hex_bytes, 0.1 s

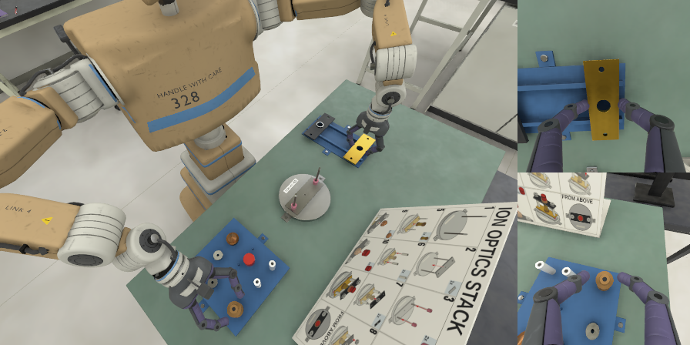R -88 569 22, 57 75 -34, -51 0 -86, 41, tips 0 -29 146, 0 28 147. L 308 641 487, 0 100 0, 73 0 -68, 41, tips 0 29 145, 0 -29 146. Base. Camera 663, -4 85 53, 100 5 0

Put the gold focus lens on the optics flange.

800800800800800800ACE8008008008008008008078047F3800800800CF1800800800800800800800800800
